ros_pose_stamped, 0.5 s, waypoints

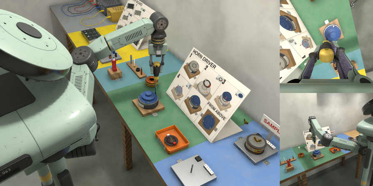R 754 167 231, 0 0 -100, -76 65 0, 31. Base. Camera -5 -594 924, 51 60 -62, 76 -65 0
pose: {position: {x: 0.7540, y: 0.1674, z: 0.2314}, orientation: {x: 0.420, y: -0.908, z: 0.000, w: 0.001}}
gripper: {position: 0.0307}
base: {forward: 0.0000, left: 0.0000, turn_left: 0.000}

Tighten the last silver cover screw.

pose: {position: {x: 0.7540, y: 0.1691, z: 0.2366}, orientation: {x: 0.272, y: -0.962, z: 0.000, w: 0.001}}
gripper: {position: 0.0003}
